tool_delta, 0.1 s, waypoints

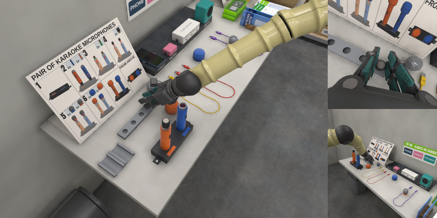R -60 764 647, -65 71 26, 38 1 92, 24. Base. Camera 815, 1 79 62, 100 -1 0

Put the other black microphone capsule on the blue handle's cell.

R523496467499499500476
